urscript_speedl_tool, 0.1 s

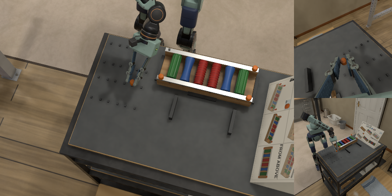R -133 1356 617, -36 70 -61, -86 0 51, 21. Camera 1485, -5 93 37, 100 6 0

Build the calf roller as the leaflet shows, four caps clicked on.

speedl(in_tool([-0.143, -0.046, -0.190, -0.11, 0.02, 0.09]), a=5)
rq_move(239)
